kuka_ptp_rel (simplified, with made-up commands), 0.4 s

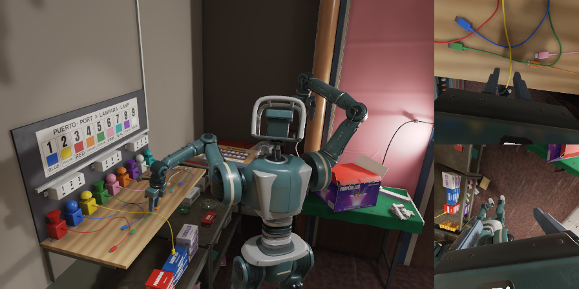R joints 2 143 34 89 -31 112 -152, 303 -286 415, 0 0 -100, 0 -100 0, 110. L joints 103 -8 92 130 -88 -77 -72, 244 504 66, 14 17 -98, 79 -62 0, 30. Torso joints 495. Base. Camera -984 572 827, 89 -28 -35, -30 -96 0

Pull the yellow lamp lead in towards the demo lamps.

L: PTP_REL {A1 -0.03, A2 -2.92, A3 0.08, A4 2.17, A5 -1.69, A6 -0.89, A7 0.82}
